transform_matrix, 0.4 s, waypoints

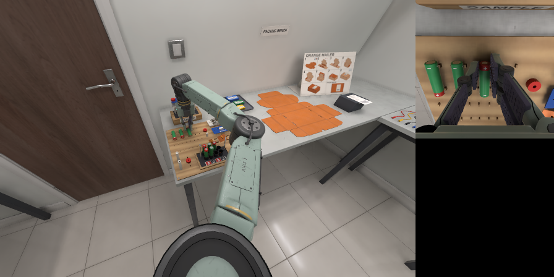R 827 163 25, 0 0 -100, 42 -91 0, 17. Base. Head 4 44. Camera 238 6 518, 72 5 -70, 7 -100 0
matrix: 0.907 0.421 0.003 0.827 0.421 -0.907 -0.003 0.163 0.001 0.004 -1.000 0.025; gripper: 0.017
base: 0.000 0.000 0.000
head: 0.075 0.770

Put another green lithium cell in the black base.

matrix: 0.863 0.490 0.121 0.807 0.474 -0.869 0.141 0.143 0.175 -0.064 -0.983 0.067; gripper: 0.009
head: 0.072 0.770
